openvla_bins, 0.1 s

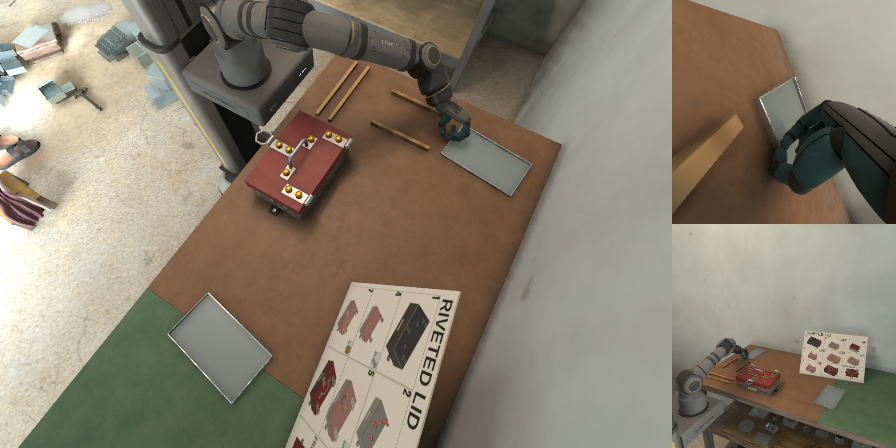R 306 -219 826, 3 70 72, 87 34 -36, 0, tips 15 33 90, 16 45 91, 6 37 55. Base. Camera 702, -1 -35 -94

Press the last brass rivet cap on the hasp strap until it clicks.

128 128 128 128 128 128 0 129 127 128 128 130 128 128 128 128 128 128 128
